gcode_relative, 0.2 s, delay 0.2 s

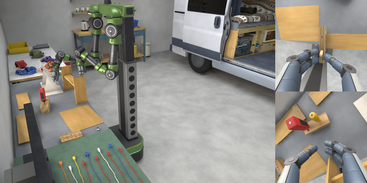R 552 -143 261, 27 8 -96, -49 -85 -21, 17, tips 0 -18 145, 12 17 147, -12 17 146. L 327 -57 304, 4 13 -99, 0 -99 -13, 11, tips 0 15 145, 12 -16 146, -12 -11 145. Base. Camera 788 1901 1045, -43 -79 -43, -88 48 -1

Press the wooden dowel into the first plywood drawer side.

T1 G91 G1 X0.0 Y0.0 Z0.0 A0.0 B0.0 C0.0 S17.8
T2 G91 G1 X0.4 Y0.9 Z3.7 A-0.4 B0.3 C0.0 S17.7
